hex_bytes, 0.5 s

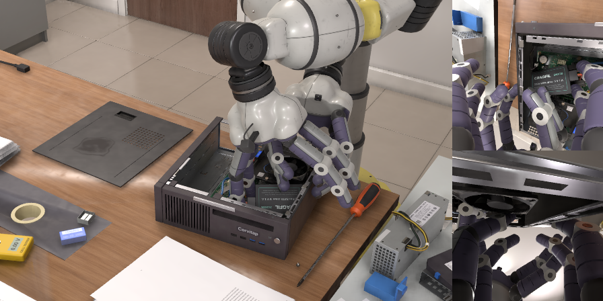R 176 827 1157, -21 50 -84, 98 5 -21, 45, tips 30 -37 236, 29 33 235, -29 32 234, -29 -31 234. L 158 844 1129, 37 92 -11, -85 39 36, 202, tips 29 116 235, 29 -115 234, -29 -115 235, -29 115 235. Camera 930, 1 55 84, 100 -2 0

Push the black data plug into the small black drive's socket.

8037E27FF801800800DDE7FE8277F58007F47FC8008008008008008007FE7F58038397F48000D77F97F1805800800800800800800800800800
